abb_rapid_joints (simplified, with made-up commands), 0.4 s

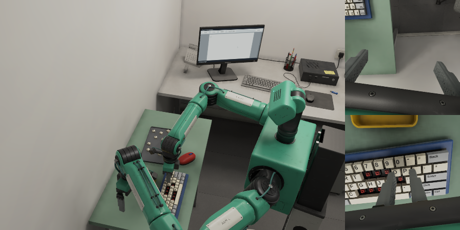R joints 94 5 -104 93 -86 76 72, 512 94 68, 0 0 -100, 26 -97 0, 22. L joints 112 70 -94 105 101 -104 35, 519 431 273, 0 0 -100, 0 100 0, 110. Torso joints 577. Base. Camera 34 1175 1317, 32 -74 -59, -90 -43 4
T_ROB_R: MoveAbsJ [94.3,5.3,-103.7,93.2,-86.4,76.1,72.0], v10, fine, tool0;
T_ROB_R: g_MoveTo 22.0;
T_ROB_L: MoveAbsJ [111.7,70.5,-94.3,104.8,101.3,-103.7,35.4], v10, fine, tool0;
T_ROB_L: g_MoveTo 110.0;
Set_torso [577.5];
Set_base [0.0,0.0,0.0];

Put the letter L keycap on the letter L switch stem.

T_ROB_R: MoveAbsJ [94.3,15.8,-103.9,93.2,-86.3,77.0,44.2], v300, fine, tool0;
T_ROB_L: MoveAbsJ [111.6,70.5,-94.2,104.9,101.3,-103.7,35.5], v10, fine, tool0;
Set_base [-0.2,-0.1,0.0];
